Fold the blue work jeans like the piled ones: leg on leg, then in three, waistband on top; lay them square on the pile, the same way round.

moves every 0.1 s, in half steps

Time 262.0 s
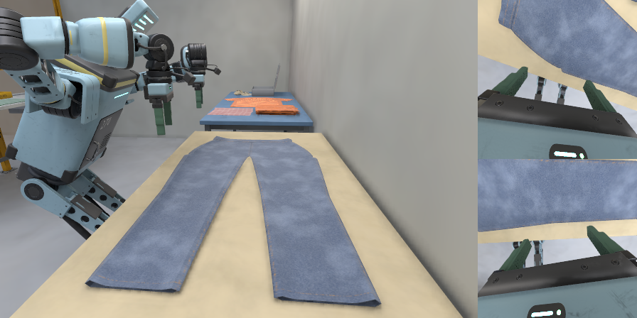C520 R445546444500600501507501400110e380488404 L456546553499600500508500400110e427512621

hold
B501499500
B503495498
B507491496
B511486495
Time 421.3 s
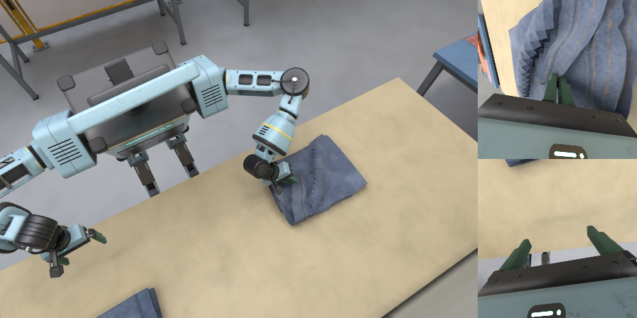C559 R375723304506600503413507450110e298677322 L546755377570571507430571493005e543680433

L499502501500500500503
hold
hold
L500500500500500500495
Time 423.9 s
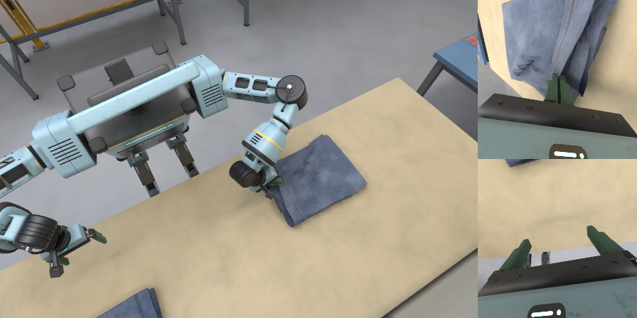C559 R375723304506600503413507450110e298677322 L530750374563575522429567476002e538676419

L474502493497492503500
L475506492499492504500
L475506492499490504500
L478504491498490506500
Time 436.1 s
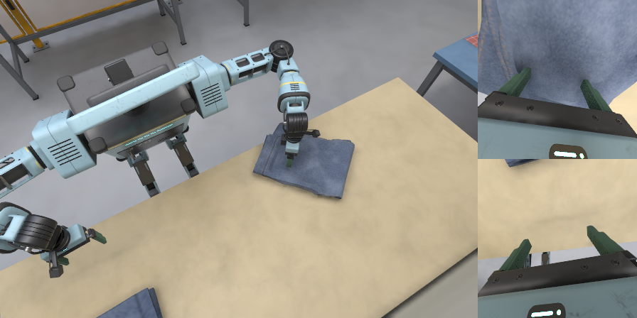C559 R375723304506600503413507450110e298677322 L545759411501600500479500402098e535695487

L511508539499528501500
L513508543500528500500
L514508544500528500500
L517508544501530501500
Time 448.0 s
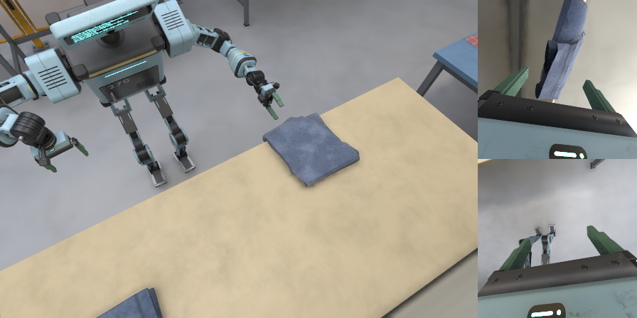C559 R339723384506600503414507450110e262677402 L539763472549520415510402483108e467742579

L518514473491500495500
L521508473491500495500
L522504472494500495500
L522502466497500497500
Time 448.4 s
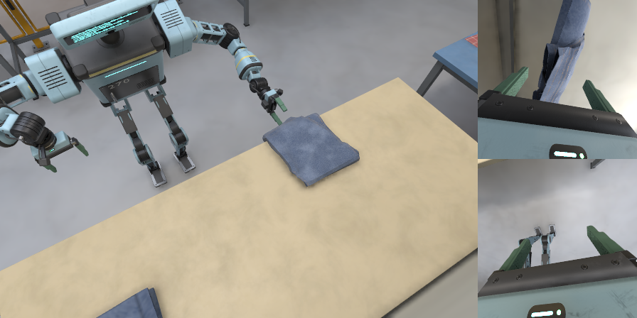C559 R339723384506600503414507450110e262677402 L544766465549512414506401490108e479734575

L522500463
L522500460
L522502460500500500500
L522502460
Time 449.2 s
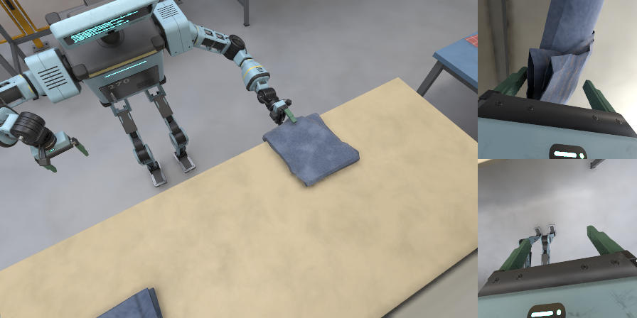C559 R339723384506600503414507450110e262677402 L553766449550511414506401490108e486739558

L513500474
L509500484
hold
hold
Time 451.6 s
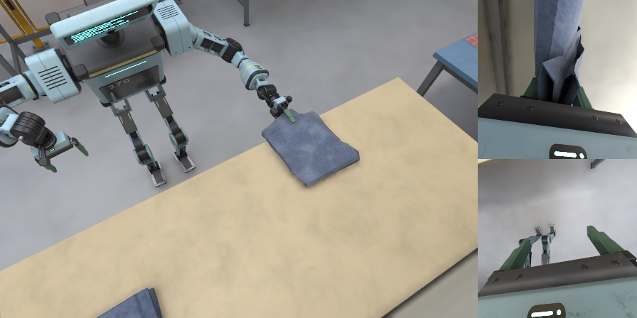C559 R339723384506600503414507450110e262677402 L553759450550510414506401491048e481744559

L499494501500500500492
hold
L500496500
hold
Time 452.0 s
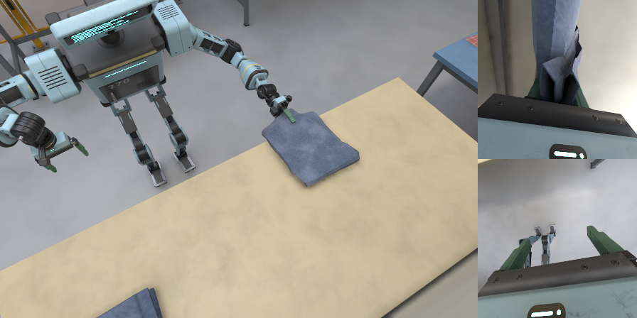C559 R339723384506600503414507450110e262677402 L553759450550510414506401491040e480745559

L499498499500500500490
L500498500500500500490
hold
hold
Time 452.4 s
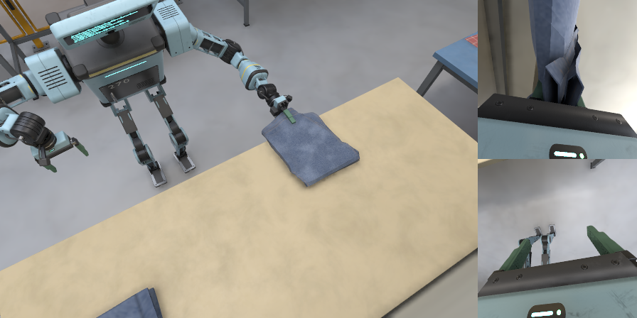C559 R339723384506600503414507450110e262677402 L553758450550511414506401491031e480745559

L500502500500500500490
L500502500500500500490
L499502499500500500490
L500504497500500500490
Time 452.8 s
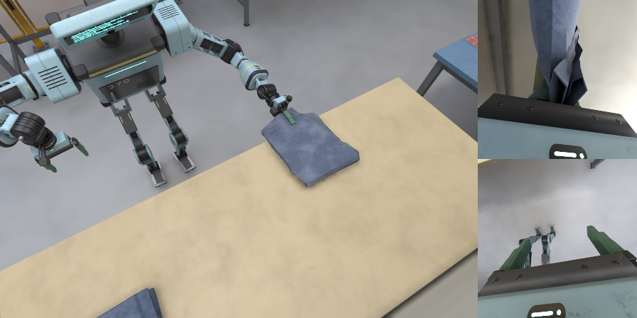C559 R339723384506600503414507450110e262677402 L553759450550510414506401491018e480745559

L501502499500500500491
L500500500
hold
hold
L500500500500500500492
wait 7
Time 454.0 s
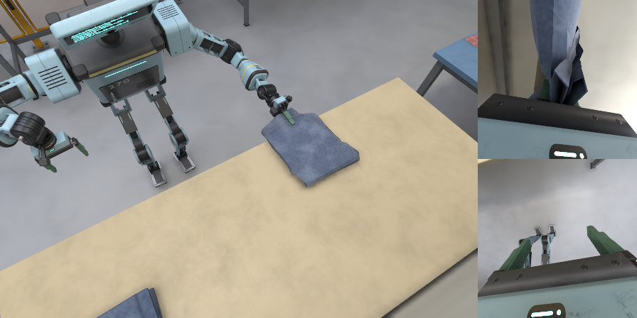C559 R339723384506600503414507450110e262677402 L553759450550511414506401491016e481745559

L500492497503502503500
L500484497507502504500
L500478497509500505500
L500476500509500505500e479532476
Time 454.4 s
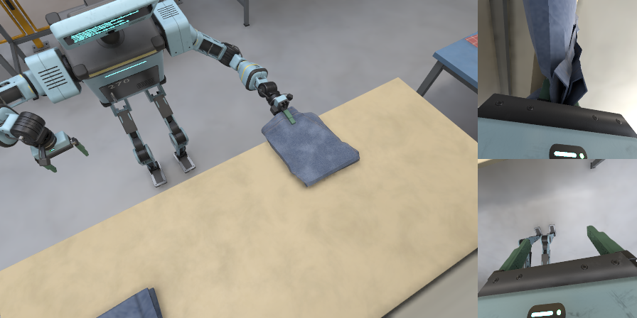C559 R339723384506600503414507450110e262677402 L553756449549516414508401486016e478749557

L503472500510500506500e492516479
L501470499512500508500e505502486
L501466499513500509500
L501464499515500508500
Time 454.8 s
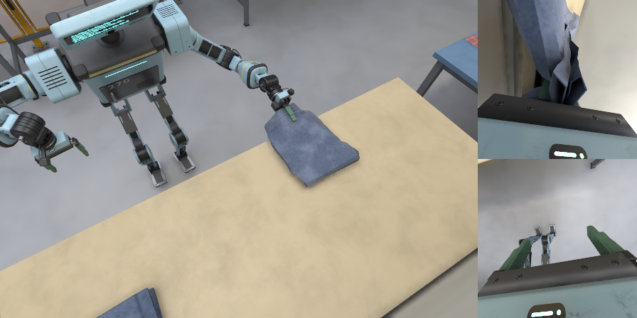C559 R339723384506600503414507450110e262677402 L553751449548526416513403478016e478750553

L503460497515500508500
L502458494516500509500
L502456494518500510500
L502452494518500510500
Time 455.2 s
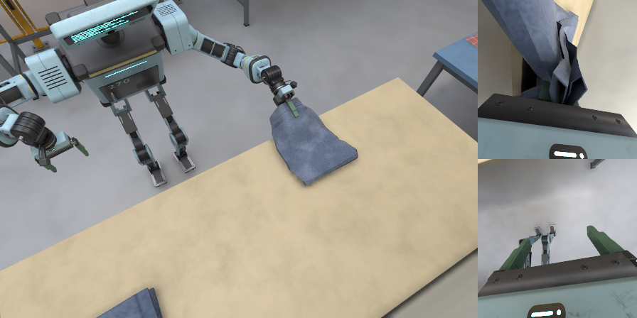C559 R339723384506600503414507450110e262677402 L554743448546537419518407468016e485745551

L505448491518500510500
L506446487519502512500
L508442485519502512500
L509440484519500512500e542446452
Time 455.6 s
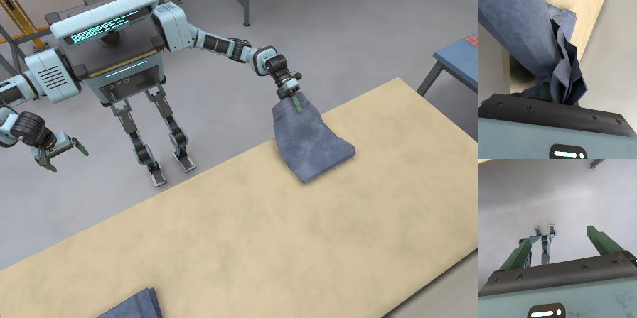C559 R339723384506600503414507450110e262677402 L555731445542553426527415454016e494733545

L509438481522500511500
L509438481522500511500
L509434481519500512500
L510434480518502510500
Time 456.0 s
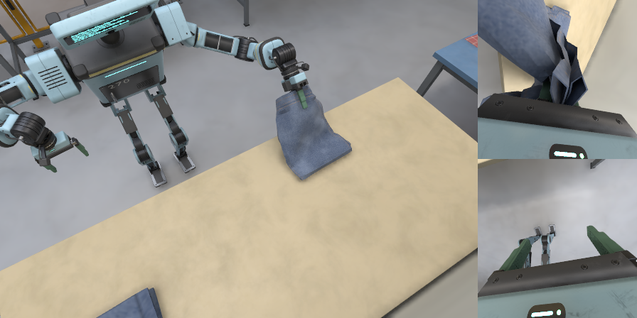C559 R339723384506600503414507450110e262677402 L558720442538566435533425443016e502721532

L510434477516502509500
L511434475515500508500
L510432477515500508500
L509432478516500509500
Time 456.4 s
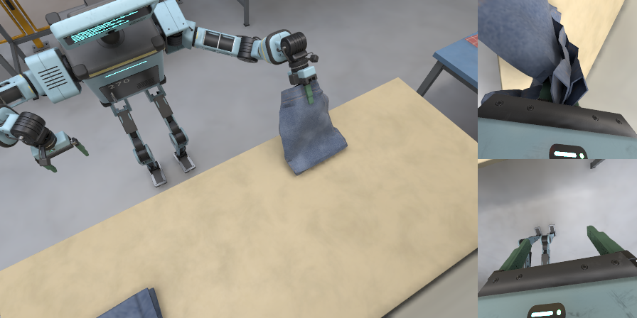C559 R339723384506600503414507450110e262677402 L561706437531577445539437433016e505708516

L503434484516500506500
L499436489515500508500
L495436493512500505500
L493438496510500504500
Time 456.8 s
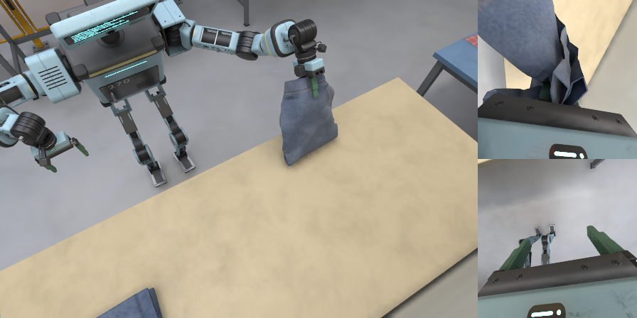C559 R339723384506600503414507450110e262677402 L561693434526585453542447427016e504693503

L491442498507500504500
L490442496507500504500
L487446497506500502500
L487448497504500501500
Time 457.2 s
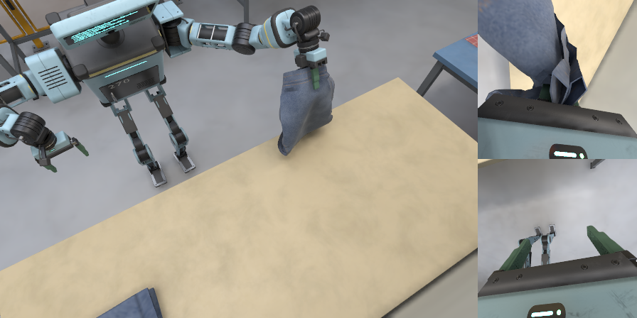C559 R339723384506600503414507450110e262677402 L559682433523588458544452424016e500680497

L484452497504500501500
L480454496
L477458499
L479460500
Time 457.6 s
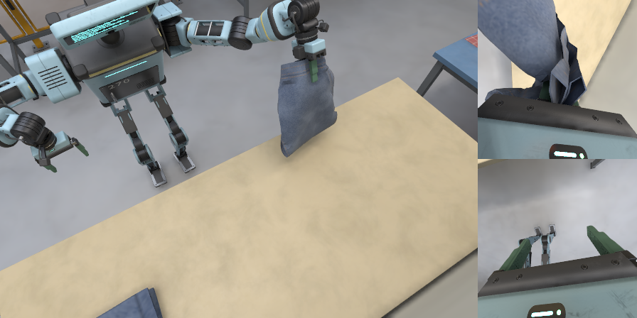C559 R339723384506600503414507450110e262677402 L556673432523589460544454423015e497672494

L479464500501500501500
L479468500
L486480498
hold
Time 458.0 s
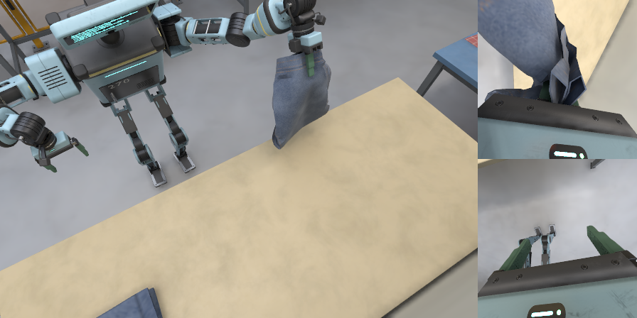C559 R339723384506600503414507450110e262677402 L552668432522589460544454423015e496668493

L499498501
hold
hold
hold
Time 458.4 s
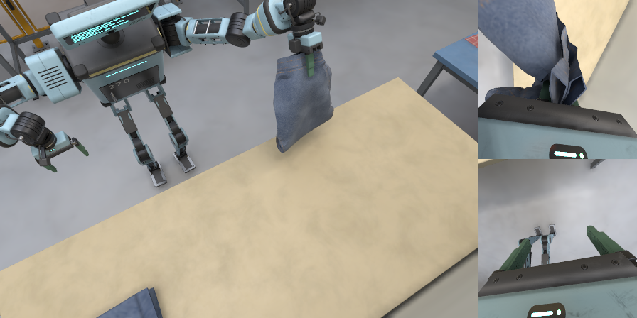C559 R339723384506600503414507450110e262677402 L552668431522589460544454423015e496668493

hold
hold
hold
hold
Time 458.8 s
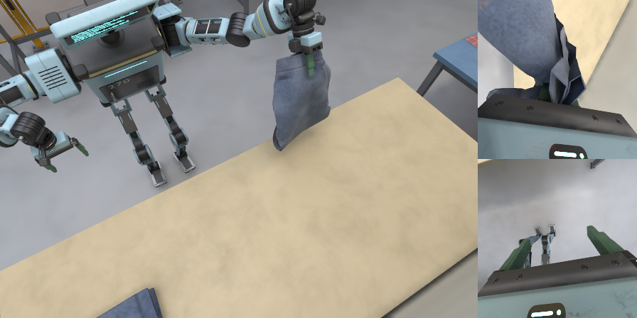C559 R339723384506600503414507450110e262677402 L552668431522589460544454423015e496668493

hold
hold
hold
hold
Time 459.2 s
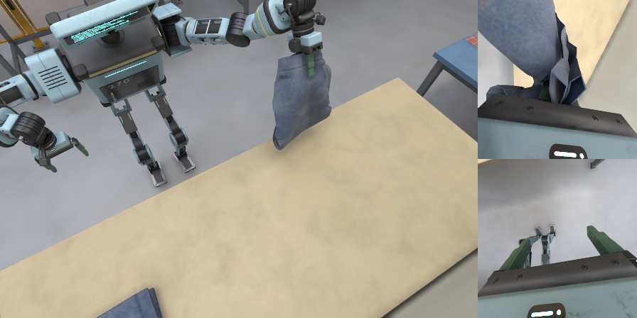C559 R339723384506600503414507450110e262677402 L552668432522589460544454423015e496668493

hold
hold
hold
hold
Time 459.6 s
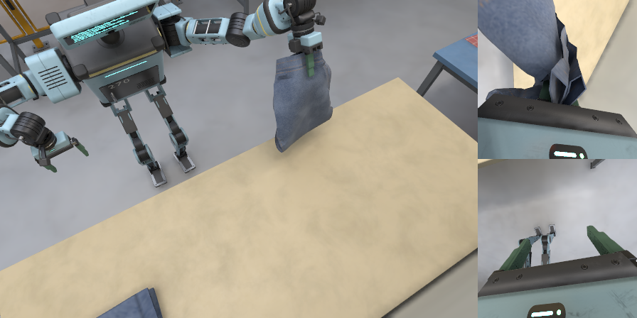C559 R339723384506600503414507450110e262677402 L552668431522589460544454423015e496668493

hold
hold
hold
hold
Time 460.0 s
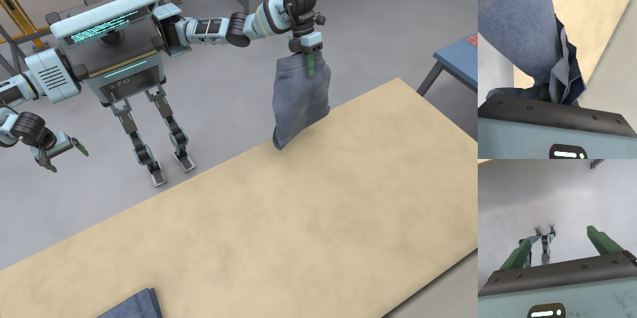C559 R339723384506600503414507450110e262677402 L552668432522589460544454423015e496668493

hold
hold
hold
hold
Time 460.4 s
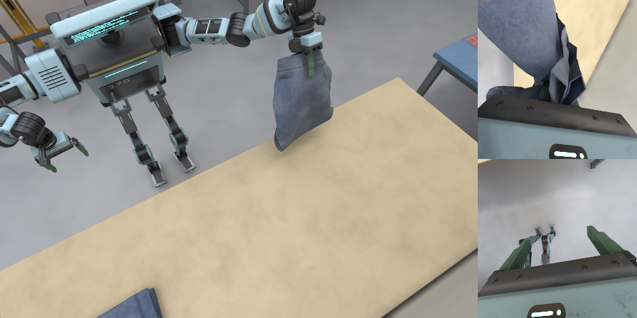C559 R339723384506600503414507450110e262677402 L552668432522589460544454423015e496668493

hold
hold
hold
hold
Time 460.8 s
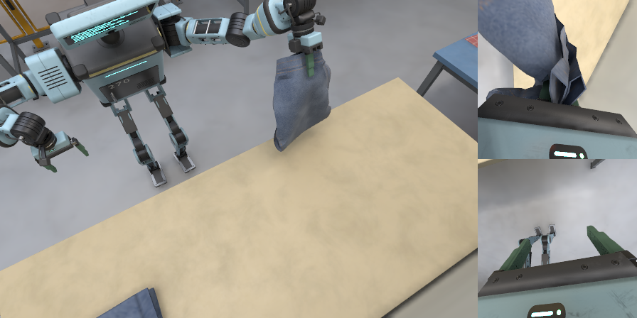C559 R339723384506600503414507450110e262677402 L552668432522589460544454423015e496668493

hold
hold
hold
hold
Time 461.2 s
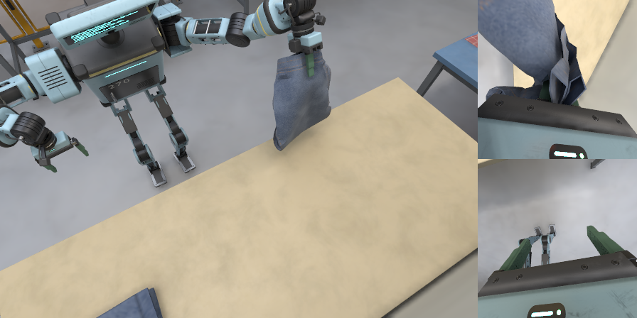C559 R339723384506600503414507450110e262677402 L552668432522589460544454423015e496668493

hold
hold
hold
hold
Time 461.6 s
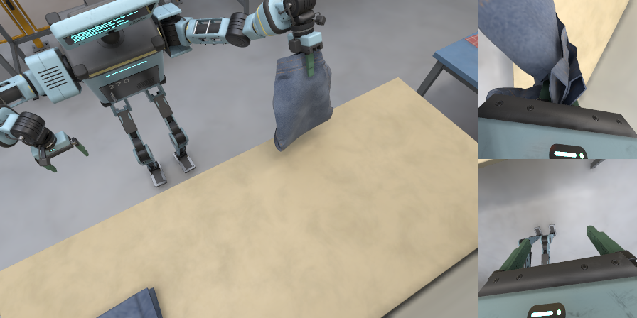C559 R339723384506600503414507450110e262677402 L552668431522589460544454423015e496668493

hold
hold
hold
hold
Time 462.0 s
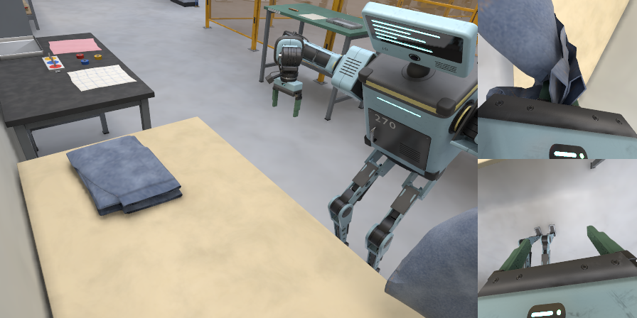C536 R557646537504600495441507580110e566600615 L627591330463589474428454448015e682591393

hold
hold
hold
hold
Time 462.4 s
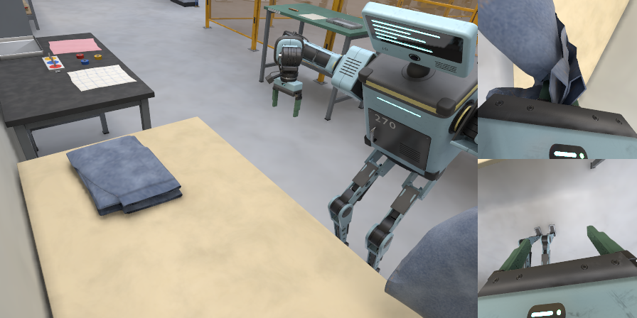C536 R557646537504600495441507580110e566600615 L627591330463589474428454448015e682591393

hold
hold
R500498497497496500500 L491494511500502500500
R499496496494492503500 L483492520500506500500
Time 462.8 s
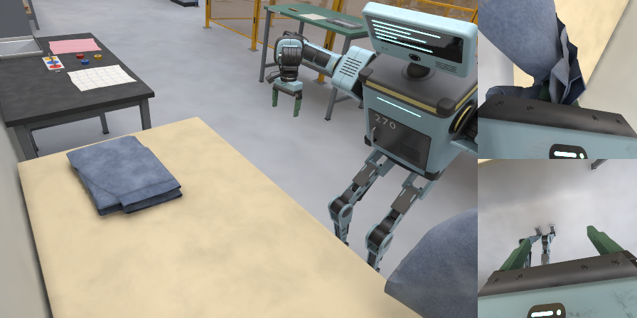C536 R557646536504600494439508579110e566600615 L626591331462589474428454448015e682591393

R497496494493490504500 L478492526500510500500
R498496491491490502500 L475492529500512500500
R498494489490490504500 L472490531500512500500
R498494491490488504500 L470490533500512500500
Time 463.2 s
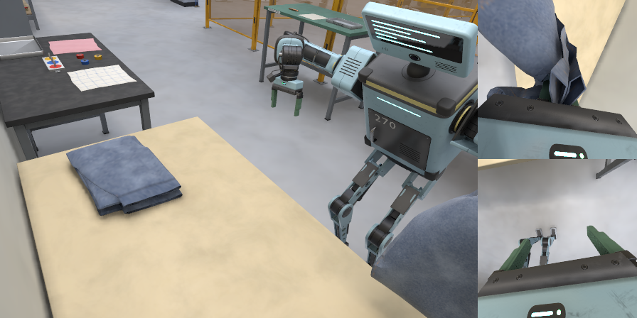C536 R556645534502599487433511573110e567601616 L620590337460589477423454455015e679591394

R498492491490486504500 L471490534500514500500
R498492489488486505500 L469490537500516500500
R498494486487486504500 L467490538500516500500
R496494487487484504500 L467490541500516500500
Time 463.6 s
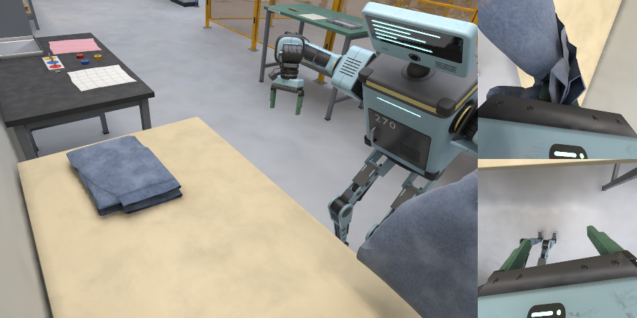C536 R555643532501598479425514565110e568602618 L613589344458589482419455463015e676591395

R496492487487484504500 L465490542499516501500
R498492489487484506500 L464490544499516501500
R498492486487484506500 L464490544500518500500
R498492486486482505500 L461490546500520500500
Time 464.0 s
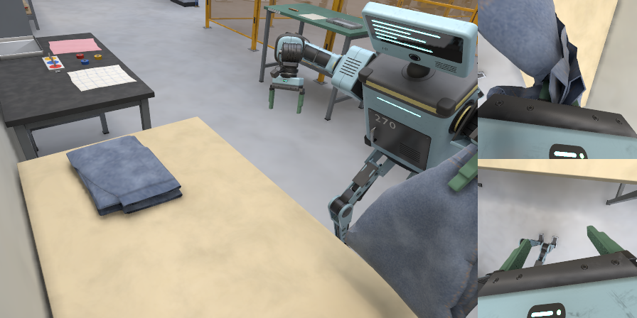C536 R554642529500595470417517553110e569603619 L605587354456589487415454474015e672591397

R495492486486482505500 L461490546500518500500
R495492486486482505500 L459490548499518501500
R497490484486482505500 L462490548499520501500
R497490484486482505500 L462492548500520500500
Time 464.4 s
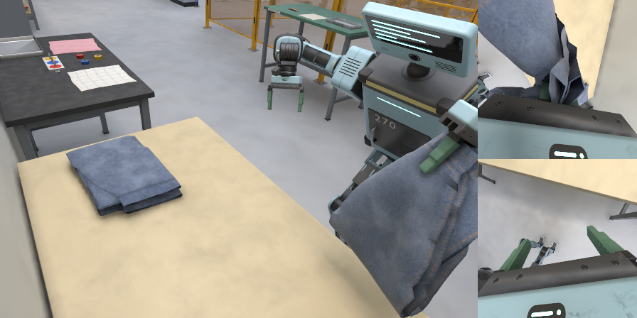C536 R553640526501592461411518541110e570604621 L597586362455589492413454484015e667590401

R497492484484482506500 L461492549500520500500
R497492484484482506500 L461494549499520501500
R498490486486480505500 L462494551499520501500
R497490484486480505500 L464494549500518503500
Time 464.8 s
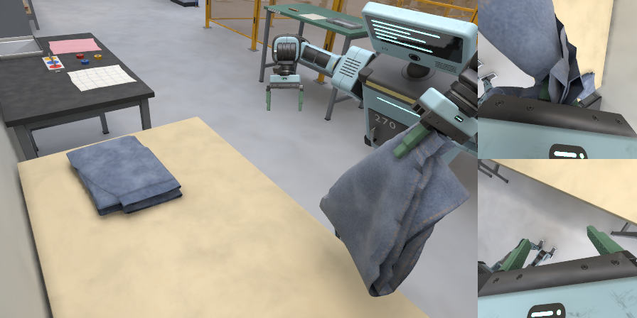C536 R553638522504587450404518524110e570605622 L587586374454589499411454498015e662588405

R497492484483482505500 L465492551501518501500
R497492484483482505500 L465494554500520500500e470496530
R498490486486482505500 L468492554499520501500e473498527
R497490484486482505500 L469494555499520501500
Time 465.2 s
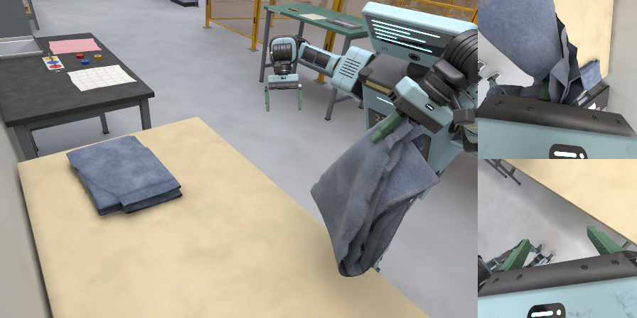C536 R552636518508581441402516508110e571606622 L579585385453588506412453510015e656587410

R497492484486482505500 L472494552499518501500
R498492486486484505500 L473494554499518501500
R498492486486484505500 L475494553500518500500
R496492487486484505500 L476494551500518500500
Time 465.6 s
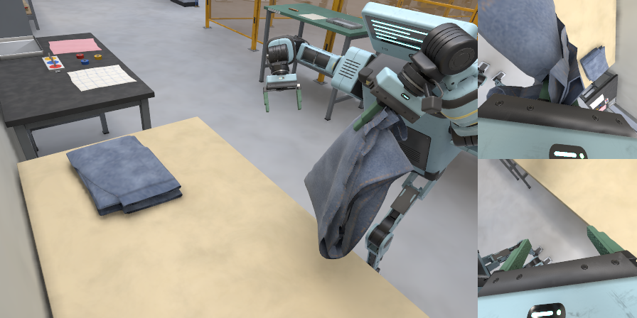C536 R551634515513574434401512494110e570606622 L573585397455588512414453522015e652586415

R496492487488484505500 L479494551499518501500
R498492486488484505500 L481496550499516501500
R499492487488484505500 L481496547500516500500
R498492489487486504500 L482496546500516500500
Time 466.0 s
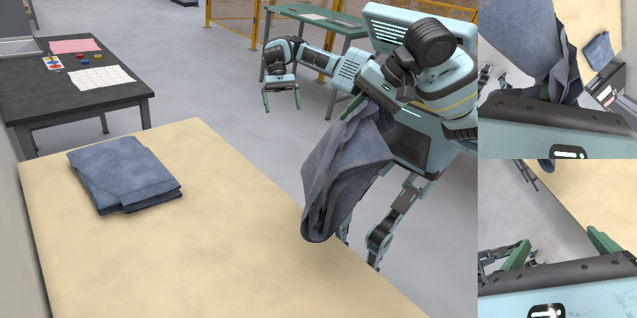C536 R550633512518569430402507482110e569606621 L569585407456588517417453532015e648585420

R496492490487488504500 L484494545499514501500
R498494489490488504500 L487494542500512503500
R499494490491488502500 L488496538501512501500
R499494490491490502500 L488496535500512500500
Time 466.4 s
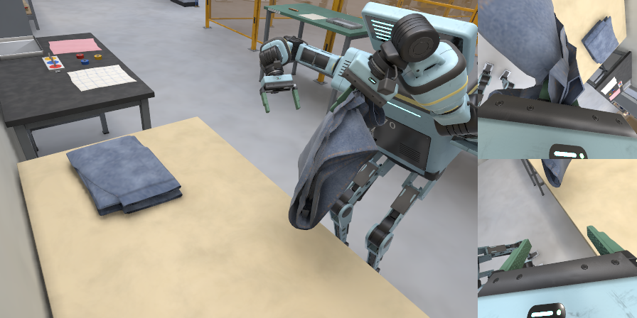C536 R549632510523564427404503472110e568606619 L565585416458588521421453539015e646584424

R499494493493490504500 L490496533500512500500
R497496494493492504500 L492494529499510501500
R499498496 L495496515
hold
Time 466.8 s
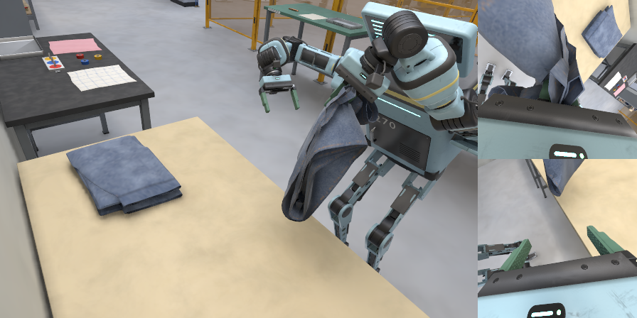C536 R549631509525562425405500468110e567606618 L563584420459588523423453543015e644583427

hold
L503496500
hold
R501500501500498500500
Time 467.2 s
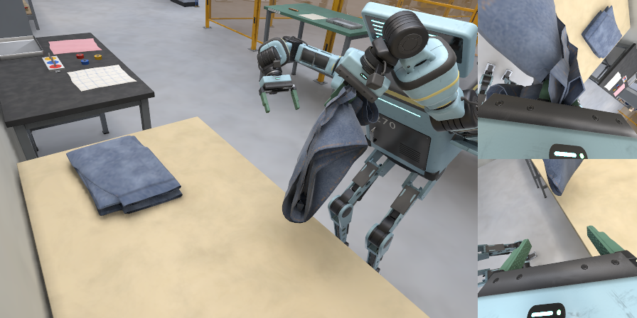C536 R549631508525562425405500468110e567606618 L563584420459588523423453543015e644583427

hold
hold
hold
hold
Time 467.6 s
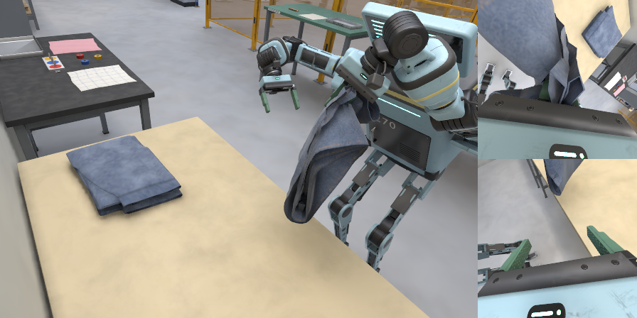C536 R549631509526562426405500467110e567606618 L563584420459588523423453543015e644583427

hold
hold
hold
hold
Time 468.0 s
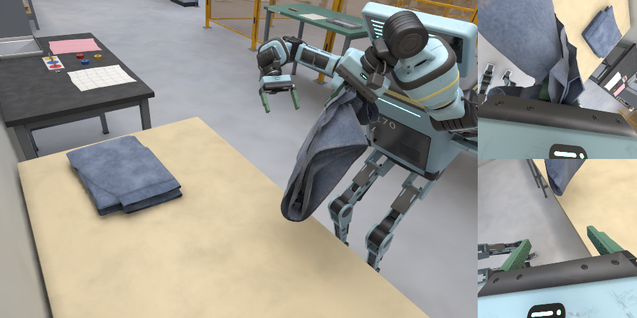C536 R549631509526562426405500467110e567606618 L563584420459588523423453543015e644583427

hold
hold
hold
hold
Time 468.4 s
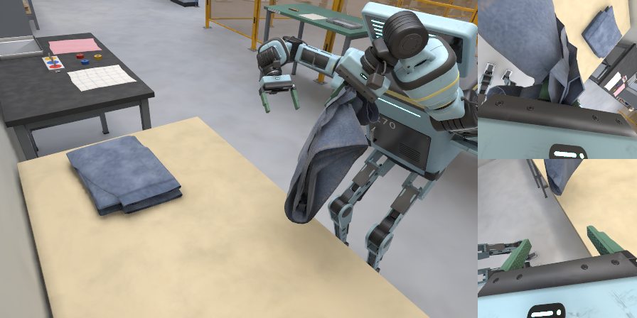C536 R549631508526562426405500467110e567606618 L563584420459588523423453543015e644583427

hold
hold
hold
hold
